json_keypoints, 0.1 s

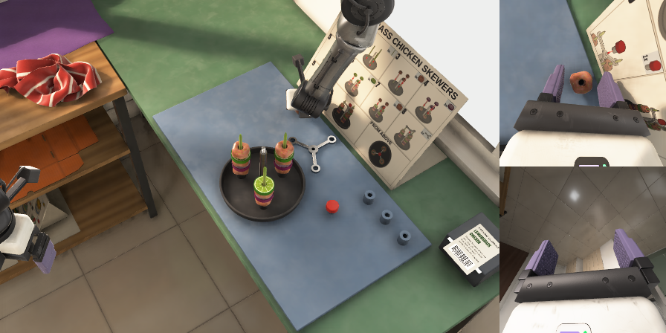R 598 19 396, 0 0 -100, 0 100 0, 94. L -75 449 55, -64 -11 -76, -17 99 0, 56. Base. Camera 917 436 1219, -54 -7 -84, -13 99 0
{"right": {"points": [598.0, 19.0, 515.6, 598.0, -38.0, 395.6, 598.0, 76.0, 395.6]}, "left": {"points": [1.5, 462.0, 146.9, -81.2, 486.4, 55.1, -68.3, 411.1, 55.3]}, "base": [0.0, 0.0, 0.000]}

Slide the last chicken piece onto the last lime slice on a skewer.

{"right": {"points": [597.7, 19.5, 515.8, 597.6, -37.5, 395.8, 597.6, 76.5, 395.8]}, "left": {"points": [1.1, 462.4, 132.8, -81.4, 486.9, 40.9, -68.6, 411.6, 41.0]}}
